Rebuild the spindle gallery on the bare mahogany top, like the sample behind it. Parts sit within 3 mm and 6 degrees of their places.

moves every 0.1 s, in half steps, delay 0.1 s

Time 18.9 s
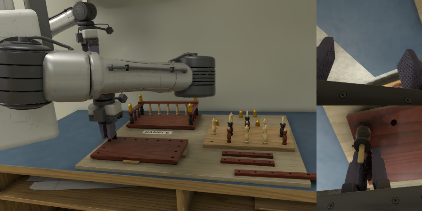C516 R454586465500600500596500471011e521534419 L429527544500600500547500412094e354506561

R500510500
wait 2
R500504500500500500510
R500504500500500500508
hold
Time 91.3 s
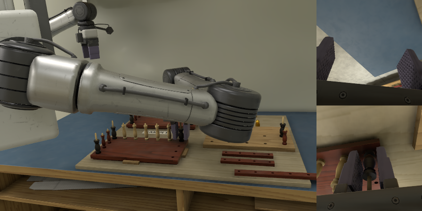C516 R513586458500600500596500471023e533543379 L429527544500600500547500412094e354506561

R502416500
R510404502500500500503e511444506
R522410502e509446506
R546436504e506460499
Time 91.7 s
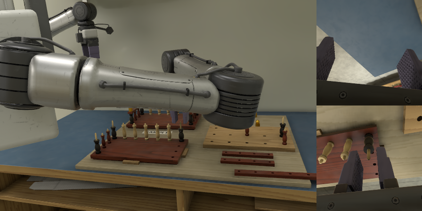C516 R514569458500600500596500471024e535533380 L429527544500600500547500412094e353506561

R570470506e505474495
R590496507
R600508509
R606510510
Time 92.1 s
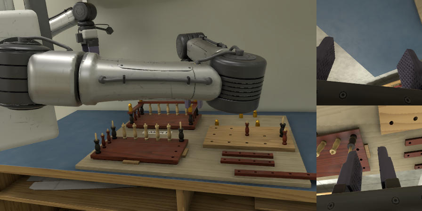C516 R529564459500600499596500471026e535529379 L429527544500600500547500412094e354507561

R608512510
R608512508
R608512508
R596522508
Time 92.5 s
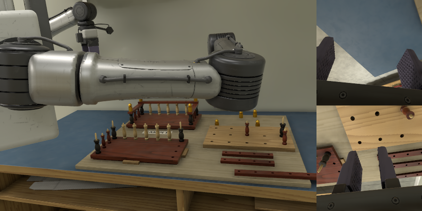C516 R552566461499600499596501471026e535529383 L429527544500600500547500412094e354506561

R576536507
R546546504
R520550503
R504540501e498512502
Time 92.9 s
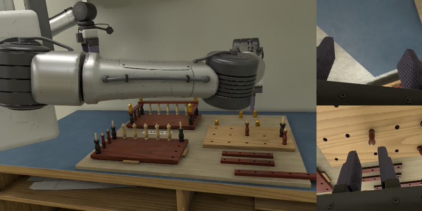C516 R565573462499600500596500471026e534532387 L429527544500600500547500412094e354506561

R500520500
hold
hold
hold
